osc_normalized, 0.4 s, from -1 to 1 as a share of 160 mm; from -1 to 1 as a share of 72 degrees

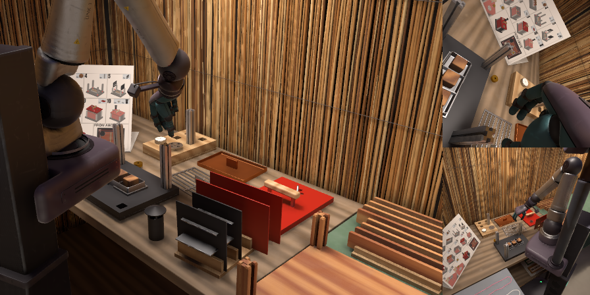R 372 -80 196, 19 -11 -98, 56 83 1, 35, tips 15 22 124, 24 71 125, 6 71 125, -10 41 66, -21 39 59. Base. Camera -674 -709 654, 84 38 -39, 41 -91 2

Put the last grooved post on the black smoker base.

[0.183, 0.051, 0.037, 0.027, 0.027, -0.229, 0.28, 0.000, 0.000, 0.000, 0.000, 0.000, 0.000, 0.000, 0.000, 0.000, 0.000, 0.000, 0.000, 0.000, 0.000, 0.000, 0.000, 0.000, 0.000]
